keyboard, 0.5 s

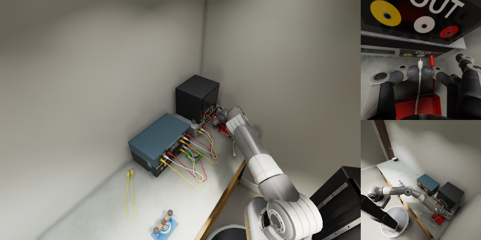R 294 975 1116, -28 71 64, 66 -35 67, 4, tips 0 -16 158, 30 94 176, 0 11 161, -30 94 176. Base. Camera 1017, 0 67 75, 100 1 0

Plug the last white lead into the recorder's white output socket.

> d1 r1 w2 i3 q1 j3 x4 thumb 0 8 -6 middle 0 -13 -14
